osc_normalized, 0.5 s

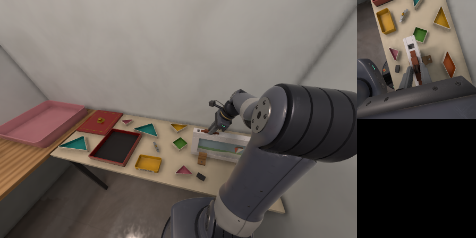R 441 -48 258, 10 36 -93, 96 -28 0, 21. Head -3 43. Camera 23 149 742, 73 -4 -68, -5 -100 0

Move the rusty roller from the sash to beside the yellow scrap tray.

[-0.002, 0.002, 0.005, 0.000, 0.000, 0.000, 0.99, 0.000, 0.000]
